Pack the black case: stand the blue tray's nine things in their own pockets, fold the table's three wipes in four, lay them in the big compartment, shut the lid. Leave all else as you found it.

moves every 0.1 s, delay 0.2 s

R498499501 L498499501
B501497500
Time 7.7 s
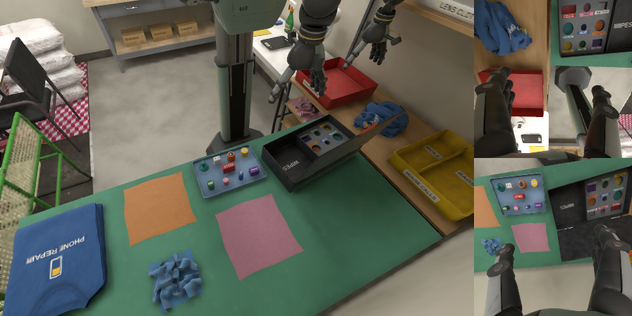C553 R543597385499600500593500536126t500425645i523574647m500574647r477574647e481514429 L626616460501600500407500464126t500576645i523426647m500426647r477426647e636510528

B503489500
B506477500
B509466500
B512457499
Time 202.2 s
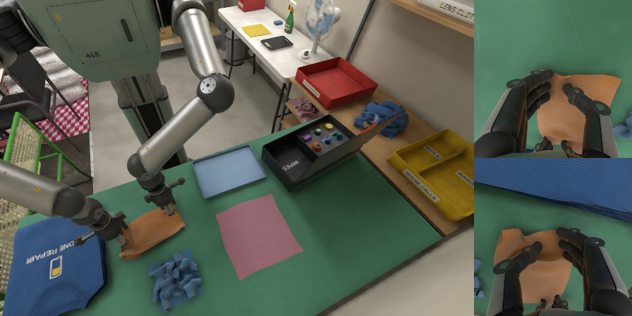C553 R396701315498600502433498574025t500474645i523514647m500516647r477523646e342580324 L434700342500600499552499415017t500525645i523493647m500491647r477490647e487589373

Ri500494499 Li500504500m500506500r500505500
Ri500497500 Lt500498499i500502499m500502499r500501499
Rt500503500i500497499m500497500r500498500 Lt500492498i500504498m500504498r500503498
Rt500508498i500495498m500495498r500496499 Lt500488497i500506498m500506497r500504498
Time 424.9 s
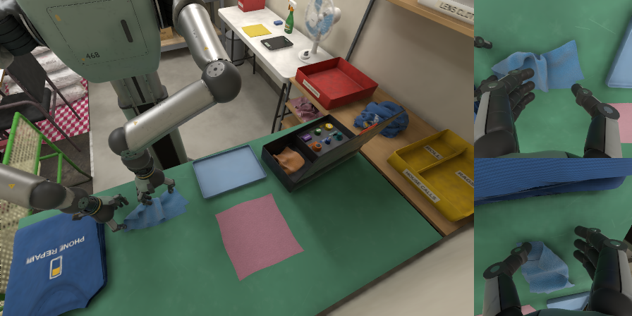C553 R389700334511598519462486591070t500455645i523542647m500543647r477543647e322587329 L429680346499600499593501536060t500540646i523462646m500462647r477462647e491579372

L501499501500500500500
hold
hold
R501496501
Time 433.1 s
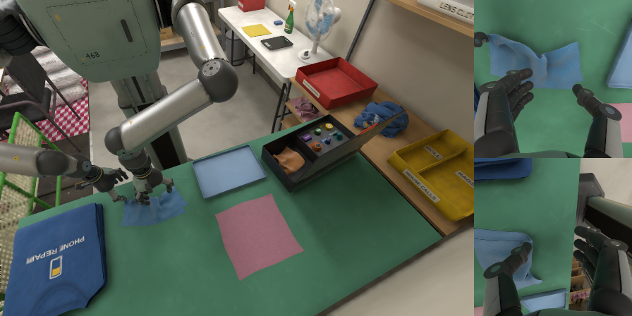C553 R384693359511597519462486591070t500455645i523542647m500543647r477543647e313586332 L427680346500600500593501536065t500542645i523459646m500460647r477459647e489578371

R488485484494500504500 L492504501499500501500
R488486483493500504500 L493504500
R487486483493501505500 L494505501
R488486483494501505500 L495506501
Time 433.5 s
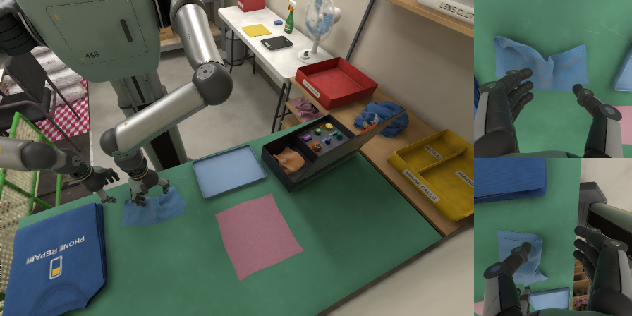C553 R379685353507599512463492593070t500455645i523542647m500543647r477543647e310581332 L423682346499600498593502536065t500542645i523459646m500460647r477459647e486579370

R489487482494500504500 L495507501
R491488480495500503500 L496507501
R494489478497500502500 L496508501
R496491477 L496508501
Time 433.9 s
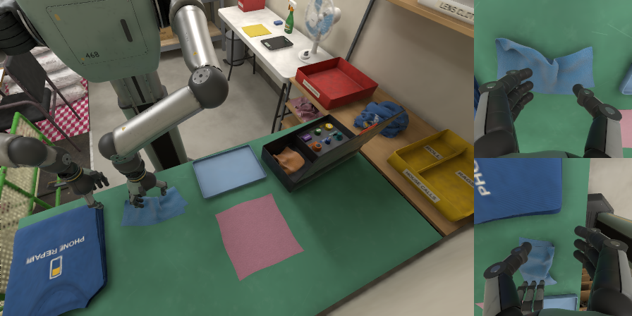C553 R374680344501600502464498593070t500455645i523542647m500543647r477543647e308576332 L421685345499600498593502536065t500542645i523459646m500460647r477459647e483582370

R498492478 L496507500
R499493480 L497506501
R500495485 L498504501
R501496491 L499503501
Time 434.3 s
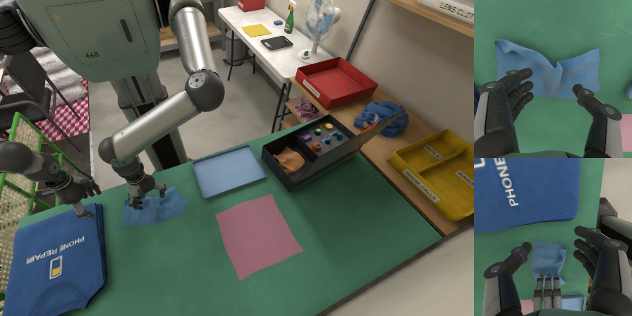C553 R372676333500600501464499593070t500455645i523542647m500543647r477543647e307572332 L419689345499600498593502536065t500542645i523459646m500460647r477459647e480585370

R501497496
L500500502
hold
hold
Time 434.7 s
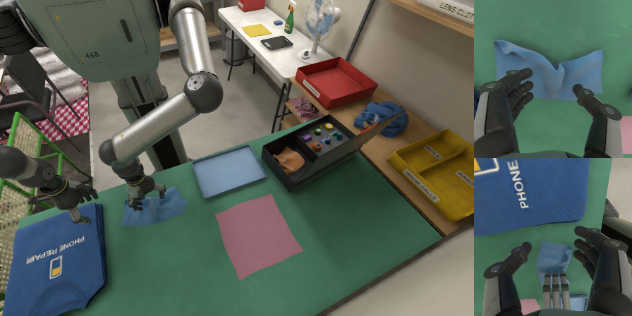C553 R372675330500600501464499593070t500455645i523542647m500543647r477543647e307572332 L418690345499600498593502536065t500542645i523459646m500460647r477459647e480585370

R498496501 L496498500499501500500t500498500i500502500m500502500r500502500
R496493500 L490497498499503500500t500495500i500505500m500505500r500505500
R493489499e496490502 L485496496500505500500t500491500i500509500m500509500r500509500
R492487499e494490503 L481495495500506500500t500489500i500510500m500510500r500511500
R492486498499500500500 L479496495499507500500t500496500i500502500m500502500r500502500
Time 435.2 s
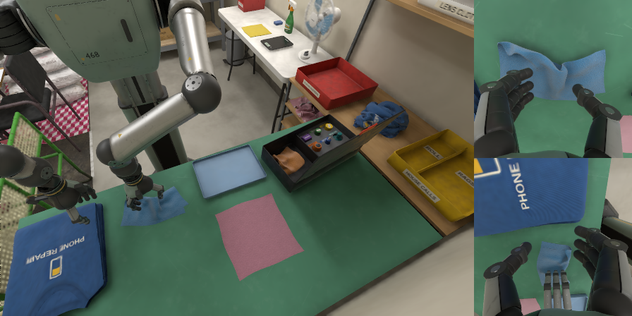C553 R371674329500600500464500593070t500455645i523542647m500543647r477543647e305571333 L416689344499600498594502534063t500541645i523461646m500461647r477460647e478585369

R491486499 L479499495499507500500i500501500m500501500r500501500
R491486498 L480502496500506500500t500498500i500502500m500503500r500502500
R492486498 L480503497500505500500i500501500m500502500r500502500
R493487498 L482504498500505500500t500493499i500503500m500504500r500504500
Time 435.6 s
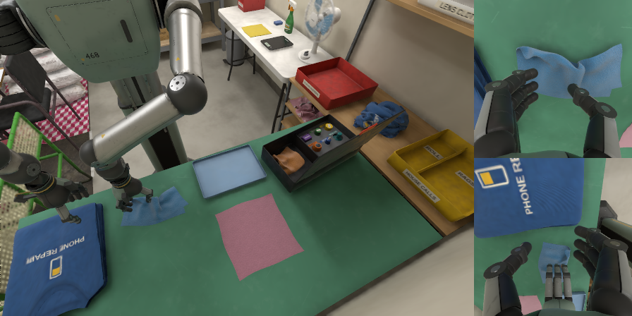C553 R367668328500600500464500593070t500455645i523542647m500543647r477543647e301567335 L407688341499600497597502524049t500534645i523467646m500467647r477467647e469585367

R493489499 L485504498500505500500t500498500m500502500e480500500
R495491499 L489504499t500497500m500502500e484499500
R497494500 L492502499499502500500t500501500i500502500
hold
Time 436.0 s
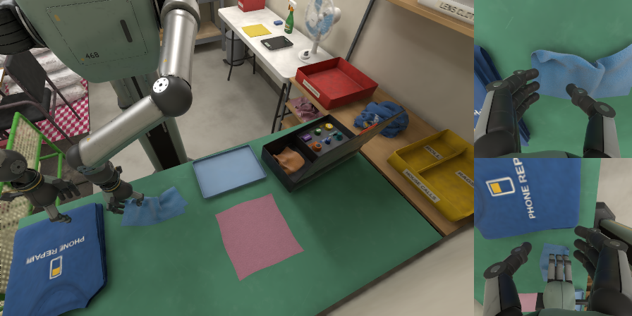C553 R364663327500600500464500593070t500455645i523542647m500543647r477543647e297565337 L399691339499600499599501516042t500530645i523469646m500471647r477470647e459585367

R501498501 Lt500501500
hold
hold
L501502501
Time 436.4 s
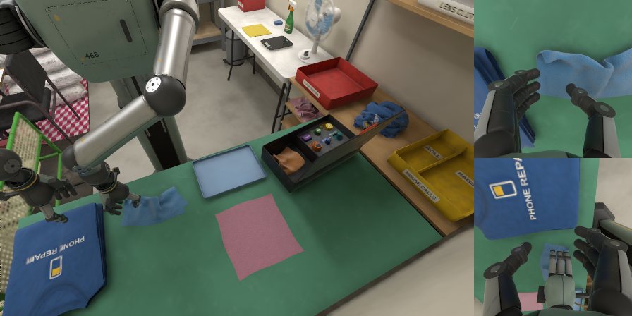C553 R363662326500600500464500593070t500455645i523542647m500543647r477543647e296564338 L397691339499600498599501515042t500531645i523471646m500471647r477471647e457585367

L501506501
L501509502500501501500
L502510502
L502511501
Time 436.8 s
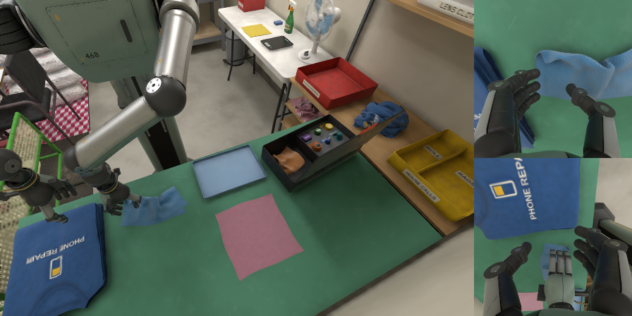C553 R363661326500600500464500593070t500455645i523542647m500543647r477543647e296564338 L397693339499600498599501515042t500531645i523471646m500471647r477471647e457586367

L501511501e497513504
L501509502e498513504
L501506502e498510503
L500503501500500500500e497505502
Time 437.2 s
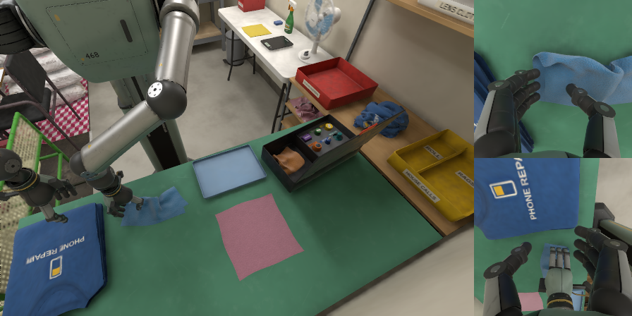C553 R363661326500600500464500593070t500455645i523542647m500543647r477543647e296564338 L397698339498600498599502514042t500531645i523471646m500471647r477471647e456591369

Le498503501
hold
L501499502
hold
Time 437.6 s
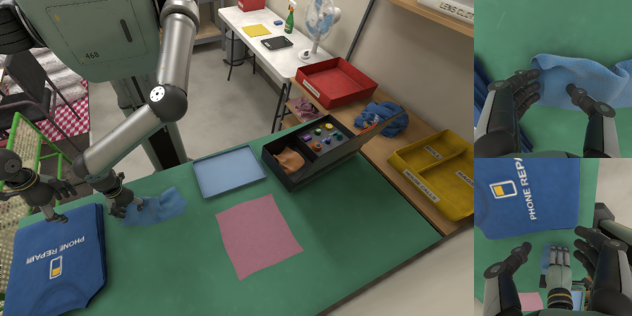C553 R363661326500600500464500593070t500455645i523542647m500543647r477543647e296564338 L397700339498600498599502514042t500531645i523471646m500471647r477471647e456593369

L501500501
L501501501
hold
L500501501
L500502501
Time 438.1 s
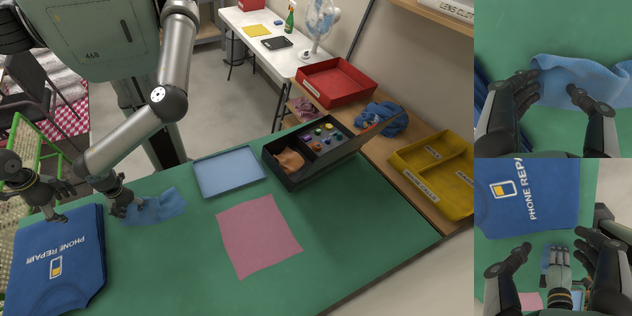C553 R363661326500600500464500593070t500455645i523542647m500543647r477543647e296564338 L398700339499600498599502514042t500531645i523471646m500471647r477471647e456593369

hold
L500501502
hold
hold
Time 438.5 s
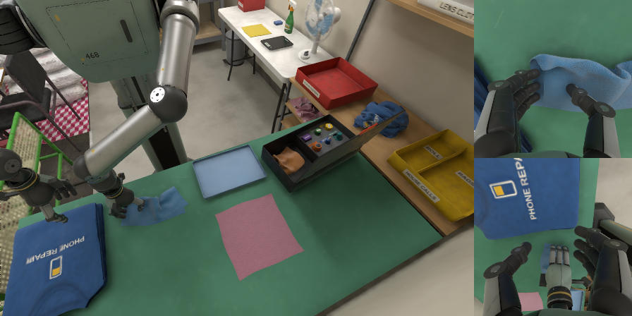C553 R363661326500600500464500593070t500455645i523542647m500543647r477543647e296564338 L397701339499600498599501514042t500531645i523471646m500471647r477471647e456594369

Lt500497500i500503500m500504500r500504500
Lt500496500i500505500m500505500r500505500
Lm500505500r500505500
Lt500496500i500505500m500506500r500505500
Lt500496500i500505500m500506500r500505500
Lt500495500i500505500m500506500r500505500
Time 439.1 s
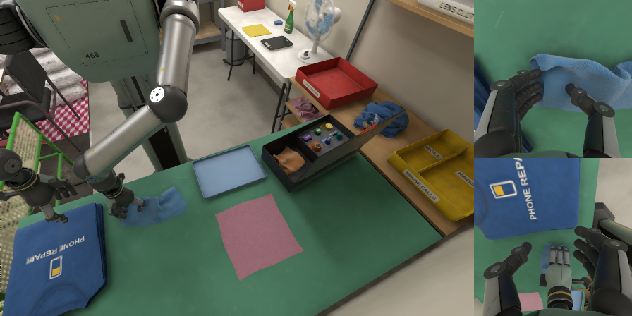C553 R363661326500600500464500593070t500455645i523542647m500543647r477543647e296564338 L397701339499600498599501514037t500529645i523475646m500474647r477476647e456594369

Li500505500m500507499r500505500
Lt500495500i500505500m500507499r500505500
Lt500495500i500505500m500507499r500505500
Li500505500m500506500r500506500
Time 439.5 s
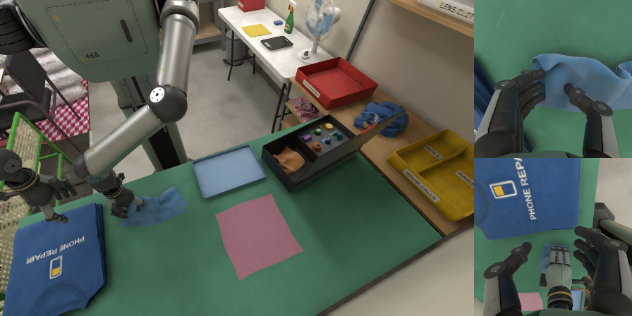C553 R363661326500600500464500593070t500455645i523542647m500543647r477543647e296564338 L397701339499600498599502514031t500526645i523480647m500478647r477481647e456594369

Lt500495500i500506500m500505500r500506500
Lt500495500m500505500r500506500
Lt500495500i500507500m500506500r500506500
Lt500495500i500507499m500506500r500506500
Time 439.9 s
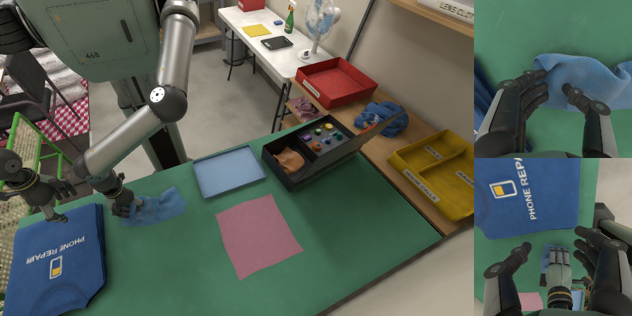C553 R363661326500600500464500593070t500455645i523542647m500543647r477543647e296564338 L397701339499600498599502514021t500523645i523482647m500485647r477487647e456594369

Lt500495500i500502499m500506500r500506500
Lt500495500m500506500r500506500
Lt500495500m500507499r500507499
L502501501t500495500m500507499r500507499
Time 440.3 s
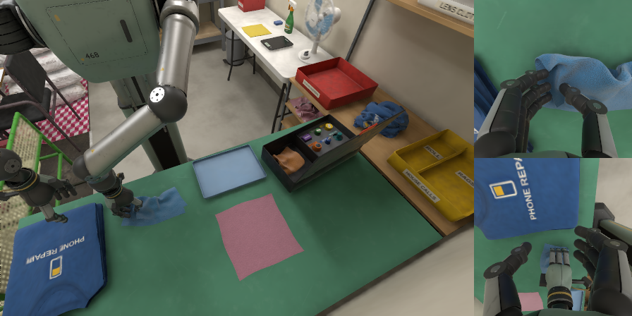C553 R363661326500600500464500593070t500455645i523542647m500543647r477543647e296564338 L397701339498600498599502514011t500519645i523484647m500490647r477493647e456594369

Lt500495500m500507499
Lt500495500m500505500
Lt500499499m500502499
Lt500494498i500504499m500505498r500504499
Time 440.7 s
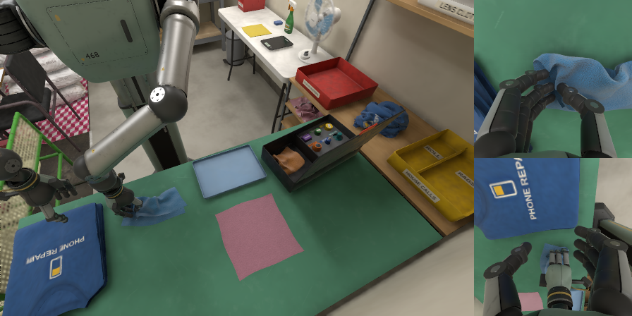C553 R363661326500600500464500593070t500455645i523542647m500543647r477543647e297564338 L398701339499600498599501514002t500515645i523485647m500495648r477499647e456594369

Lt500489495i500507498m500507496r500506497
Lt500486494i500508498m500509496r500507497
Lr500505497
hold
hold
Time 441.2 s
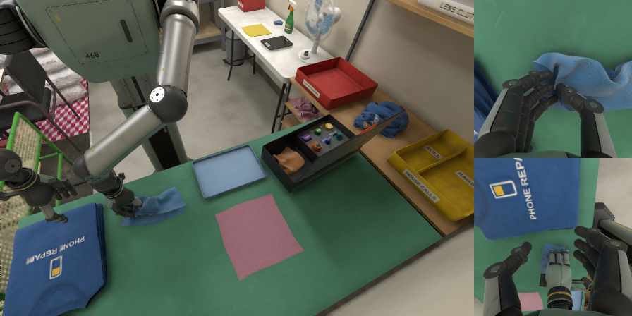C553 R363661326500600500464500593070t500455645i523542647m500543647r477543647e296564338 L398701339499600498599501514000t500513644i523491645m500495647r477505645e456594369

L500501501
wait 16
L500498501
L500497501
L500495501
L501492502
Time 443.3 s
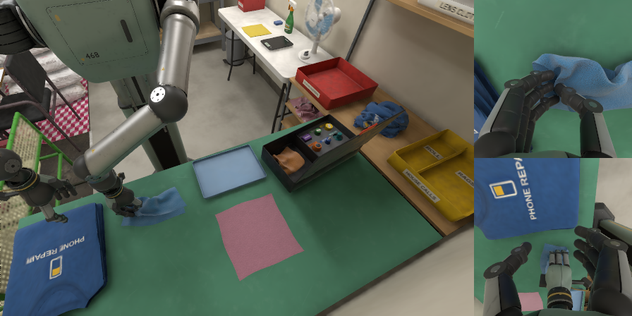C553 R363662326500600500464500593070t500455645i523542647m500543647r477543647e296564338 L397700339499600498599502514000t500511644i523493645m500494648r477506643e456593369

L502491502
L502491501
L502491501
L501491501
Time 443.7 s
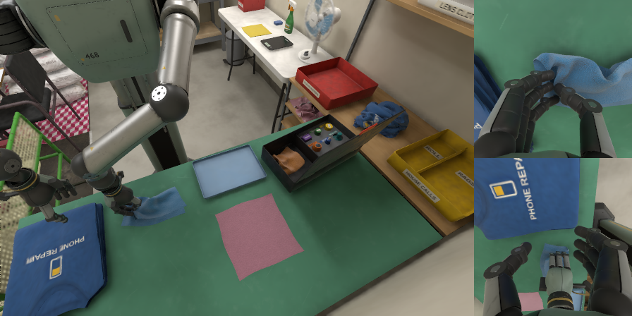C553 R363661326500600500464500593070t500455645i523542647m500543647r477543647e296564338 L398697339499600498599502514000t500511643i523493645m500494648r477506643e457592369

L501492501
L502492502
L503491502
L502491501
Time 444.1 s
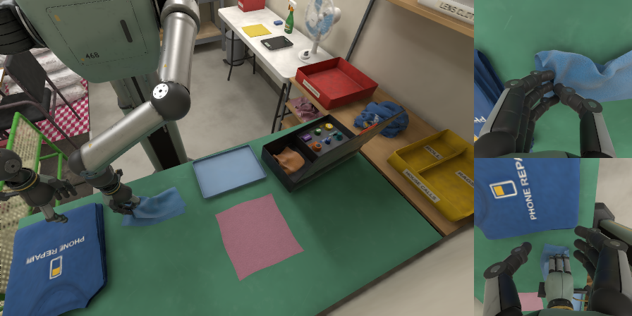C553 R363661326500600500464500593070t500455645i523542647m500543647r477543647e296564338 L398694339498600498599502514000t500511643i523493645m500494648r477506643e459590368

L502492501
L502493501
L501494501
L501496502
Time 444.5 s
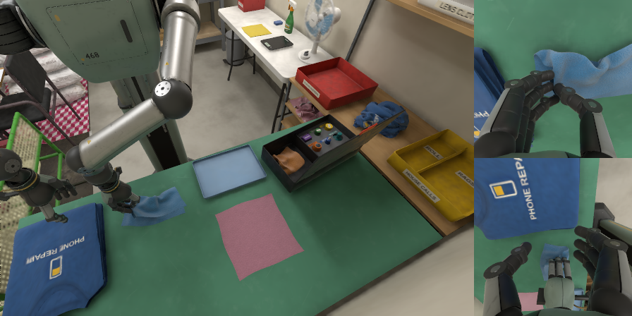C553 R363661326500600500464500593070t500455645i523542647m500543647r477543647e296564338 L399691339498600498599502514000t500511643i523493645m500494648r477506643e460588368

hold
hold
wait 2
L499500501
L498502501
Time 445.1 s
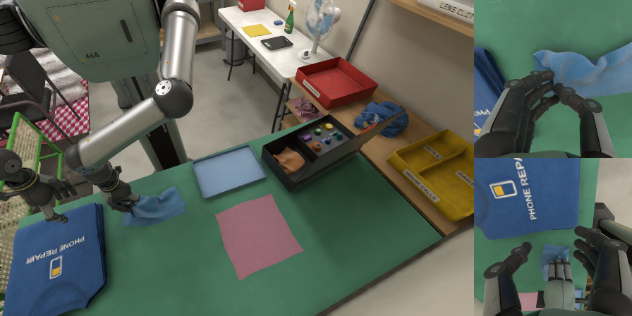C553 R363661326500600500464500593070t500455645i523542647m500543647r477543647e296564338 L399689339498600498599502514000t500510643i523493645m500494648r477506643e461588367

L498504501
L498506501500499500500
L497506501
L496506501500500500500
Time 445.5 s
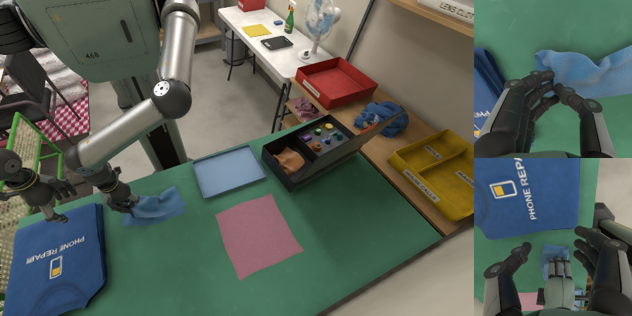C553 R363661326500600500464500593070t500455645i523542647m500543647r477543647e296564338 L398691339498600498599502514000t500510643i523493645m500494648r477506643e460588368

L496506501
L497505501
L497505501
L496506501
